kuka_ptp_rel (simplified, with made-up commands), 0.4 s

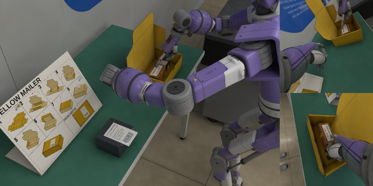R joints 63 25 -45 109 45 -99 11, 441 -69 876, -27 -23 -94, 69 63 -35, 0, tips 26 84 88, 27 144 96, 5 40 64, -10 38 59. L joints 92 58 -77 74 116 -55 -60, 560 286 902, 3 -6 -100, -48 88 -7, 0, tips 30 -83 87, 26 -133 107, 5 -36 97, -9 -32 96. Torso joints 442. Base. Camera 25 1116 1821, 33 -64 -69, -89 -46 -1

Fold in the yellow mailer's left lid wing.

R: PTP_REL {A1 0.02, A2 -0.01, A3 -0.01, A4 0.17, A5 -0.03, A6 -0.11, A7 0.12}
L: PTP_REL {A1 -0.82, A2 3.26, A3 -2.57, A4 13.01, A5 -5.89, A6 8.38, A7 11.92}
L: SET_thumb({thumb_x -2.6, thumb_y -0.4, thumb_z -0.2})
L: SET_index({index_x 0.9, index_y -7.3, index_z -8.3})
L: SET_middle({middle_x 0.0, middle_y 4.9, middle_z -12.2})
L: SET_ring({ring_x 1.0, ring_y 5.9, ring_z -13.7})
